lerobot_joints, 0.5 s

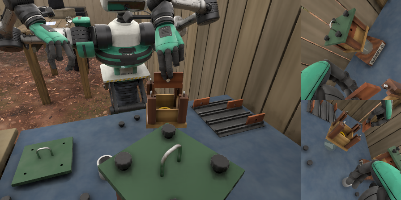R joints 132 89 -89 121 115 -80 -22, 405 -281 294, 13 -7 -99, 54 84 1, 44, tips 15 17 125, 23 76 126, 7 76 125, -10 40 66, -22 39 60. L joints 129 25 -96 87 82 -78 43, 586 32 299, 6 19 -98, -96 30 0, 3, tips 15 -36 124, 24 -54 126, 7 -55 125, -11 -43 56, -22 -42 51. Torso joints 197. Base. Camera 1057 -170 513, -82 26 -51, 30 95 0
{"right_j1.pos": 132.3, "right_j2.pos": 89.3, "right_j3.pos": -88.9, "right_j4.pos": 121.4, "right_j5.pos": 115.2, "right_j6.pos": -79.6, "right_j7.pos": -22.4, "right_grip.pos": 46, "right_thumb_x.pos": 14.9, "right_thumb_y.pos": 17.0, "right_thumb_z.pos": 124.7, "right_index_x.pos": 23.5, "right_index_y.pos": 76.2, "right_index_z.pos": 125.7, "right_middle_x.pos": 6.6, "right_middle_y.pos": 76.3, "right_middle_z.pos": 125.3, "right_ring_x.pos": -9.7, "right_ring_y.pos": 40.3, "right_ring_z.pos": 66.2, "right_little_x.pos": -21.6, "right_little_y.pos": 39.3, "right_little_z.pos": 59.5, "left_j1.pos": 128.7, "left_j2.pos": 24.6, "left_j3.pos": -95.9, "left_j4.pos": 87.5, "left_j5.pos": 81.5, "left_j6.pos": -78.3, "left_j7.pos": 43.4, "left_grip.pos": 4, "left_thumb_x.pos": 15.4, "left_thumb_y.pos": -36.3, "left_thumb_z.pos": 124.5, "left_index_x.pos": 24.0, "left_index_y.pos": -54.4, "left_index_z.pos": 125.6, "left_middle_x.pos": 6.7, "left_middle_y.pos": -55.1, "left_middle_z.pos": 125.2, "left_ring_x.pos": -10.5, "left_ring_y.pos": -43.3, "left_ring_z.pos": 55.6, "left_little_x.pos": -22.2, "left_little_y.pos": -42.1, "left_little_z.pos": 51.0, "t1.pos": 197.3, "forward.pos": 0.0, "left.pos": 0.0, "turn_left.pos": 0.0}

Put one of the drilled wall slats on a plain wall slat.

{"right_j1.pos": 132.3, "right_j2.pos": 89.3, "right_j3.pos": -88.9, "right_j4.pos": 121.4, "right_j5.pos": 115.2, "right_j6.pos": -79.6, "right_j7.pos": -22.4, "right_grip.pos": 46, "right_thumb_x.pos": 14.9, "right_thumb_y.pos": 17.0, "right_thumb_z.pos": 124.7, "right_index_x.pos": 23.5, "right_index_y.pos": 76.3, "right_index_z.pos": 125.7, "right_middle_x.pos": 6.6, "right_middle_y.pos": 76.3, "right_middle_z.pos": 125.3, "right_ring_x.pos": -9.8, "right_ring_y.pos": 40.3, "right_ring_z.pos": 65.9, "right_little_x.pos": -21.5, "right_little_y.pos": 39.0, "right_little_z.pos": 59.1, "left_j1.pos": 127.7, "left_j2.pos": 24.5, "left_j3.pos": -96.6, "left_j4.pos": 87.6, "left_j5.pos": 80.5, "left_j6.pos": -78.3, "left_j7.pos": 46.5, "left_grip.pos": 0, "left_thumb_x.pos": 17.1, "left_thumb_y.pos": -48.3, "left_thumb_z.pos": 120.5, "left_index_x.pos": 21.9, "left_index_y.pos": -47.5, "left_index_z.pos": 123.4, "left_middle_x.pos": 6.1, "left_middle_y.pos": -49.9, "left_middle_z.pos": 122.6, "left_ring_x.pos": -10.3, "left_ring_y.pos": -42.8, "left_ring_z.pos": 55.6, "left_little_x.pos": -21.6, "left_little_y.pos": -41.7, "left_little_z.pos": 51.5, "t1.pos": 197.3, "forward.pos": -0.1, "left.pos": 0.0, "turn_left.pos": 0.0}
